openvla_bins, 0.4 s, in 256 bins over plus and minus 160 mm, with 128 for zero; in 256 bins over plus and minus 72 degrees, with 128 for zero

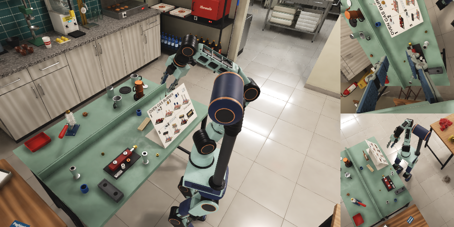R -17 -146 1117, -33 45 83, 60 78 -19, 44. Base. Camera 1199, 1 -75 -66

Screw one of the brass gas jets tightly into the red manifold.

111 192 197 114 143 114 74 128 128 128
